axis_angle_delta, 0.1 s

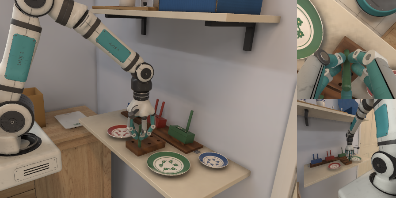R 474 -106 81, 0 0 -100, 33 94 0, 18, tips 0 -16 147, 16 -5 147, 10 14 147, -10 14 147, -17 -5 147. Base. Camera -74 -838 534, 59 74 -32, 79 -61 4

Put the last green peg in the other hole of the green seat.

position: 0.0 0.0 0.0; gripper: 0.7; thumb: 0.0 0.6 0.0; index: -0.6 0.2 0.0; middle: -0.4 -0.5 0.0; ring: 0.3 -0.4 0.0; little: 0.5 0.2 0.0
